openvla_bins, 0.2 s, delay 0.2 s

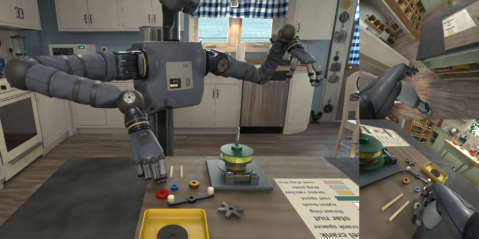R -51 158 636, 17 93 33, 34 26 -90, 8, tips 18 30 107, 18 61 108, 6 43 72, -10 40 64, -21 39 58. L 498 -156 1000, 0 96 28, -51 -24 83, 96, tips 15 12 123, 21 -106 124, 4 -106 125, -13 -107 122, -28 -104 102. Base. Camera 344, 0 -96 -28

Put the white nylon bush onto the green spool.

137 104 122 128 128 128 0 128 128 128 128 128 128 128 128 127 128 128 127 129 128 127 128 128 128 128 128 128 255 128 128 128 128 128 128 128 128 128 128 128 128 128 128 128 128 128 128
